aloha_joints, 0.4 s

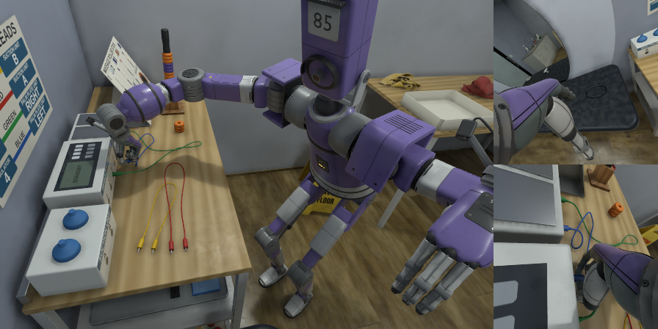R joints 113 60 -90 63 -98 94 -25, 534 -487 805, 33 16 -93, -81 -46 -37, 0, tips 10 38 105, 20 59 106, 6 45 63, -10 43 56. L joints 35 94 50 113 99 -103 26, 372 390 1165, 0 0 -100, -100 0 0, 96, tips 15 12 123, 21 -106 124, 4 -106 125, -13 -107 122. Torso joints 340. Base. Camera 728 386 1517, -52 -57 -64, -78 62 8
[0.612, 1.634, 0.866, 1.970, 1.725, -1.794, 0.458, 1.00, 0.015, 0.012, 0.123, 0.021, -0.106, 0.124, 0.004, -0.106, 0.125, -0.013, -0.107, 0.122, 1.969, 1.039, -1.573, 1.103, -1.711, 1.635, -0.434, 0.00, 0.010, 0.038, 0.105, 0.020, 0.059, 0.106, 0.006, 0.045, 0.063, -0.010, 0.043, 0.056, 0.340, 0.000, 0.000, 0.000]

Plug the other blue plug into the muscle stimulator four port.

[0.612, 1.634, 0.866, 1.970, 1.725, -1.794, 0.458, 1.00, 0.015, 0.012, 0.123, 0.021, -0.106, 0.124, 0.004, -0.106, 0.125, -0.013, -0.107, 0.122, 1.977, 1.120, -1.612, 1.354, -1.821, 1.652, -0.386, 0.00, 0.017, 0.051, 0.100, 0.022, 0.043, 0.093, 0.006, 0.046, 0.063, -0.010, 0.042, 0.056, 0.340, 0.000, 0.000, 0.000]
